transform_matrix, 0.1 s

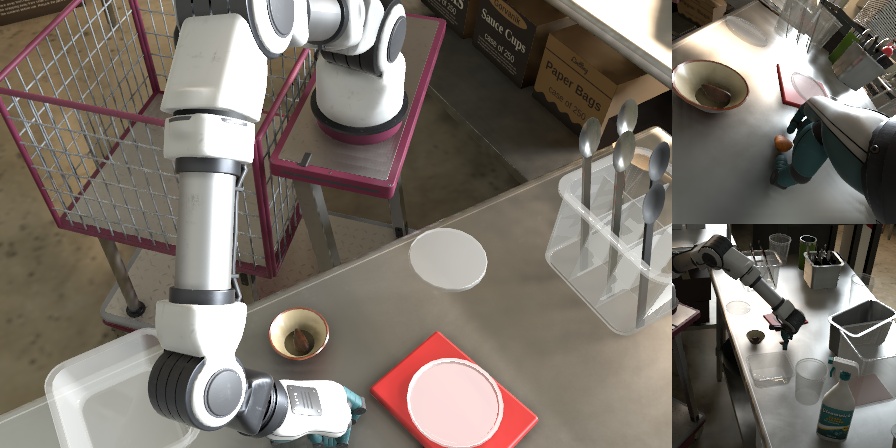R 373 -694 -5, 0 0 -100, 87 50 0, 25, tips 16 20 106, 17 75 107, 6 44 74, -10 40 66. Camera 490 -1005 775, -18 62 -76, 96 28 0
matrix: -0.500 0.866 -0.004 0.373 0.866 0.500 0.004 -0.694 0.005 -0.002 -1.000 -0.005; gripper: 0.025; thumb: 0.016 0.020 0.106; index: 0.017 0.075 0.107; middle: 0.006 0.044 0.074; ring: -0.010 0.040 0.066

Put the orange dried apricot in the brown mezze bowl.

matrix: -0.499 0.866 -0.005 0.373 0.866 0.499 0.004 -0.694 0.006 -0.003 -1.000 -0.007; gripper: 0.021; thumb: 0.017 0.024 0.106; index: 0.017 0.071 0.108
